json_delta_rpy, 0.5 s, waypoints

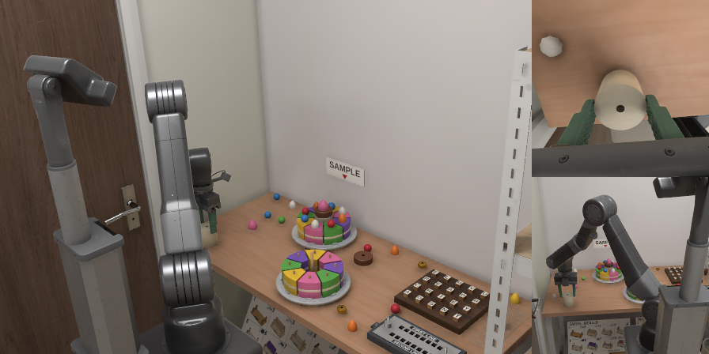R 388 396 65, -1 -1 -100, 0 -100 1, 57. Base. Camera -555 -1050 999, 58 70 -41, 75 -66 -7

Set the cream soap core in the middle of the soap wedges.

{"arm": {"position": {"x": 21.8, "y": -135.5, "z": 75.3}, "rotation": {"roll": 0.1, "pitch": 0.0, "yaw": 0.0}, "grip": 0.42}}
